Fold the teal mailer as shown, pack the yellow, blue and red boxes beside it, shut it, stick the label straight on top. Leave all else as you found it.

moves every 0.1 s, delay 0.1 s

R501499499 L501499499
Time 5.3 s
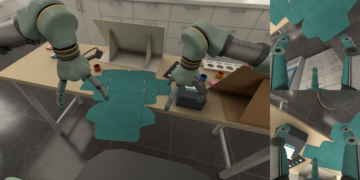C546 R543600337500600500403500523142t500418647i571541647m429541647e601547297 L455585326500600500597500477142t500582647i571459647m429459647e389544313

R501496499 L501496499
R501490499e499492501 L501490498e501492501
R500481498e499483501 L501481498e501483501
R500472498e499475501 L501472498e501474501
R501467498e499471500 L501467498e502470501
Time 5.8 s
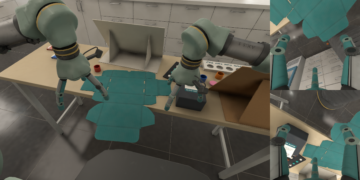C546 R543600337500600500403500523142t500418647i571541647m429541647e601545297 L455584326500600500597500477142t500582647i571459647m429459647e389542313

R501470499e499473500 L501469499e502473501
R501476499e499478501 L501476499e502479501
R501480499e499482501 L501479499e501481502
R501477499e499479501 L501476499e501478501
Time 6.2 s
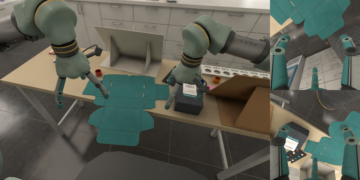C546 R543598337500600500403500523142t500418647i571541647m429541647e601544297 L455583326500600500597500477142t500582647i571459647m429459647e389541313

R501477498e499479501 L500477499e501478501
R500478498e499479501 L500478498e501479501
R500483498e500483501 L501483498e500482501
hold
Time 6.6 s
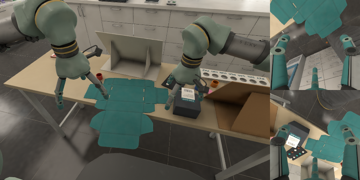C546 R543599337500600500403500523142t500418647i571541647m429541647e601545297 L455583326500600500597500477142t500582647i571459647m429459647e389542313

hold
hold
hold
hold
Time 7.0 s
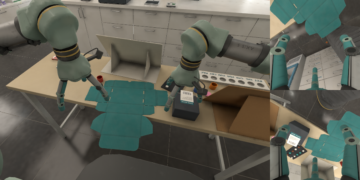C546 R543600337500600500403500523142t500418647i571541647m429541647e601547297 L455585326500600500597500477142t500582647i571459647m429459647e389544313

hold
R501498498 B501501500
B504509497
L500498499 B510523493
